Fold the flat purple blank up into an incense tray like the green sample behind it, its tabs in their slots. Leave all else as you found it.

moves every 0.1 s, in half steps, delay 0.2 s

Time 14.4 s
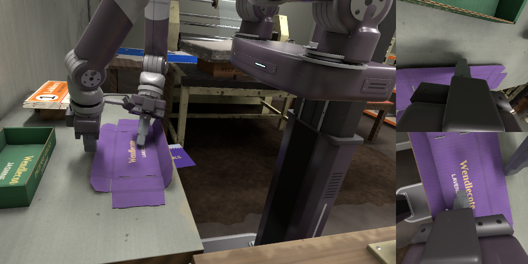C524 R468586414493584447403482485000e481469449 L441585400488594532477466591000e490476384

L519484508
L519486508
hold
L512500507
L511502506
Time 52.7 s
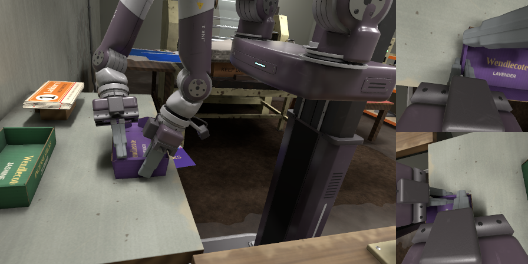C524 R466575376527574438406508468000e480474433 L477586379459591489473500596011e505464386

L500506500
hold
hold
R500522500 L499508502
R501526498 L499510502
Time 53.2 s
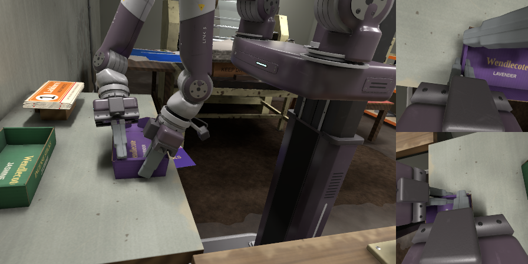C524 R466575377527573437406507468000e480475433 L477587379459590489473500596010e505465386

R501528498
hold
hold
hold
R501530498
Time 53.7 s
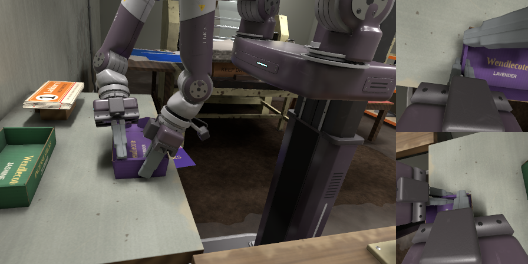C524 R466575377527572436406507467000e480476434 L477587379458590488473500596010e505466386

hold
hold
R502510497503500500500 L499504502501502498518
R504492498500500500500 L500500503
R504490498 L497494510
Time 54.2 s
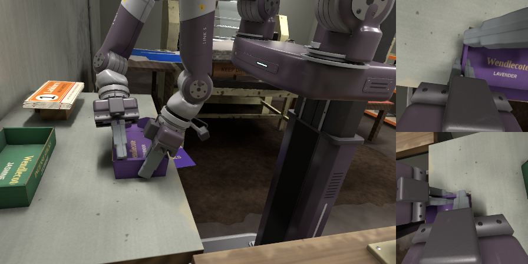C524 R466575377527572436406507467000e480476434 L477587379459590488473500596010e505466386

L498488516
L505490504
L507496491
L506500489
hold
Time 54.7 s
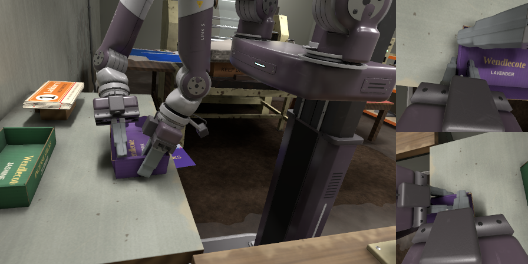C524 R466574376527572436406507467000e480474434 L477585380459591489474500597028e506464387

hold
R502498501 L500498503500500500490
L502498501500500500490
L502500501498500499490
L502500501498500499490
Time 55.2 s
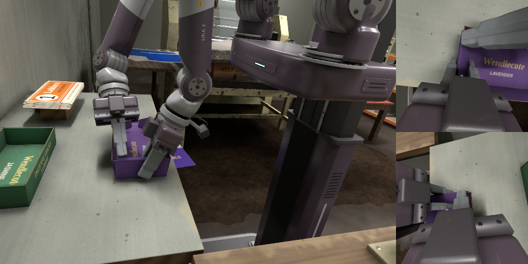C524 R466574376527572436406507467000e480474434 L477586379459591489474500597020e506464386

hold
hold
L502500501497500500494
hold
hold
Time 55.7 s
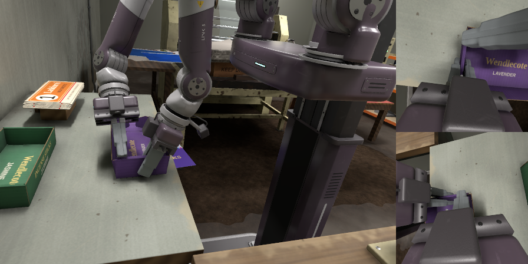C524 R466574376527572436406507467000e480474434 L477586379459591489473499596013e506464386

hold
R503506500 L502502501
R503510500 L502506501
R503508500 L500504503
L502502501
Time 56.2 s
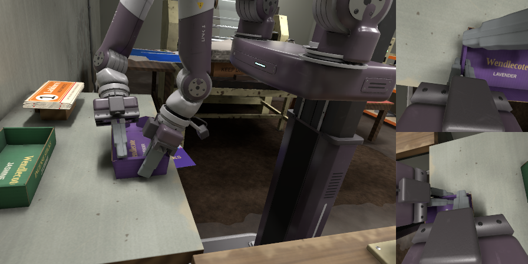C524 R466575376527572436406507467000e480474434 L477586379459591489473500596011e505464386

hold
hold
R503512500 L502504501
R503516500 L500508503
R503518500
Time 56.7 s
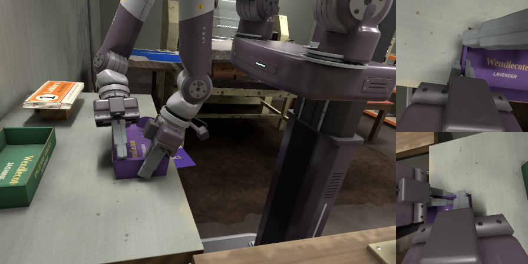C524 R466575376527572436406507467000e480475434 L477587379459590488472500596011e505465386

hold
hold
R501522498 L500508503
R501526498
R501528498 L500510503
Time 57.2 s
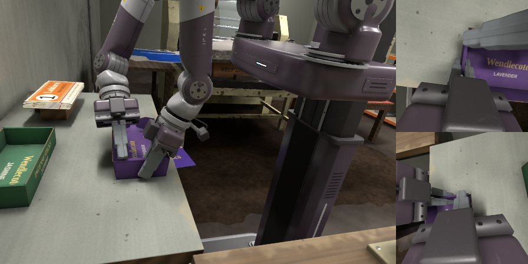C524 R466575376528571435406506467000e480476434 L477587379458590488472500596010e505466386

hold
hold
hold
R501530498
hold
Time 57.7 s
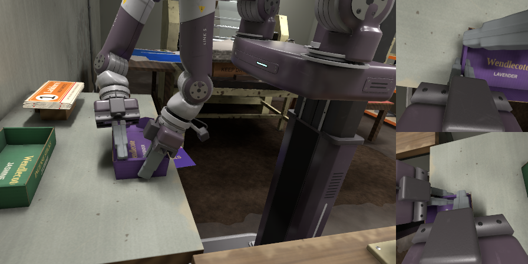C524 R466575376528570435406506467000e479477434 L477587379458590488472500596010e505466386

hold
R501510498504500501500 L500504503502502497518
R504494498500500500500 L500500503
R505490497 L497494510
L498488516498502499500
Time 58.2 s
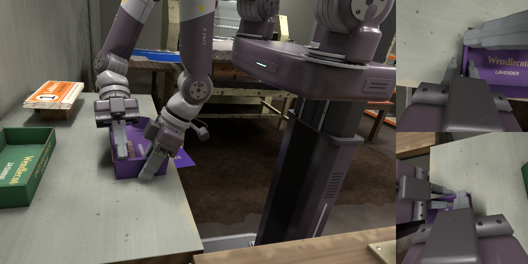C524 R466575376528570434406506467000e479476434 L477587379459590488472500596026e505466386

R503494502 L505490507
L507494491
hold
L501500496
hold
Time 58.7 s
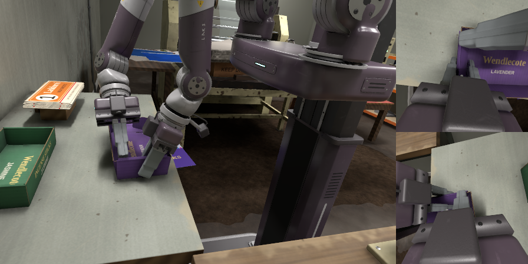C524 R467574376528570434406506467000e480475434 L477585380460591489474500596028e506464387

L502500501499500502490
L503498502499500502490
L503498502500500500490
L502500501500500500490
L502500501498502499492
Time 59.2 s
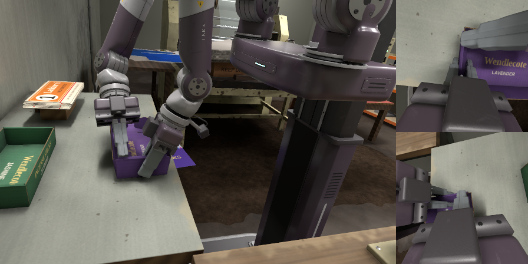C524 R467574376528570434406506467000e480474434 L477585379459591489473500596017e506464386

hold
hold
L500500503497502500500
hold
hold
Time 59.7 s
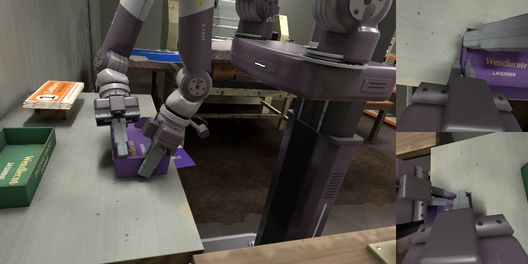C524 R466574376528570435406506467000e480474434 L477586379460591489472499596011e506464386

R502506497 L502502504
R502510497 L502506504
R501508498 L500504503497504500504
R503504500
R503502500
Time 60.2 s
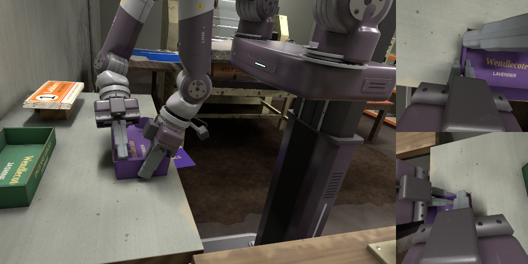C524 R466575376528570435406506467000e480475434 L477587379459591489472499596012e505465386

hold
hold
hold
R504508498 L500504503
R504514498 L500508503
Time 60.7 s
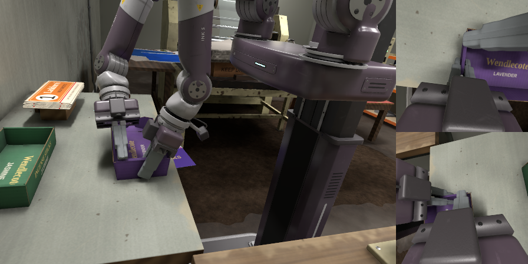C524 R466576376528570434406506467000e480476434 L477587379459591489473499596011e505465386

hold
L500508503500502497504
hold
hold
hold
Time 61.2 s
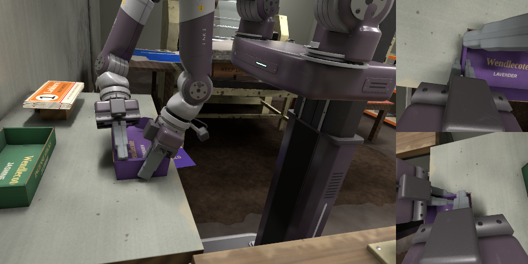C524 R466576376528569434406505466000e479477434 L477587379458590488472500596011e505466386

hold
R502520497
R502526497
R502528497
hold
